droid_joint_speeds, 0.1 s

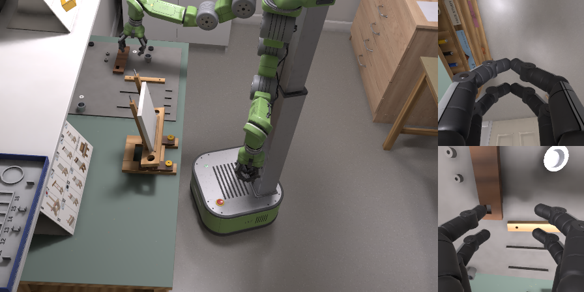R joints 24 -14 60 53 145 111 -40, 491 -373 134, 13 -4 -99, -93 33 -13, 60, tips 18 -38 147, 18 38 146, -18 38 147, -18 -38 146. L joints 62 -29 66 77 117 151 27, 240 501 206, 0 0 -100, -88 47 0, 0, tips 19 6 146, 18 -7 146, -18 -7 146, -18 6 146. Torso joints 841. Base. Camera 787 1432 1579, -27 -60 -76, -95 30 10

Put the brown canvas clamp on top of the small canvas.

[0.32, 0.94, -0.75, -0.65, 0.34, -0.62, -0.04, 0.53, 0.000, 0.000, 0.000, 0.000, 0.000, 0.000, 0.000, 0.000, 0.000, 0.000, 0.000, 0.000, 0.00, 0.00, 0.00, 0.00, 0.00, 0.00, 0.00, 1.00, 0.000, 0.000, 0.000, 0.000, 0.000, 0.000, 0.000, 0.000, 0.000, 0.000, 0.000, 0.000, 0.000, 0.000, 0.000, 0.00]
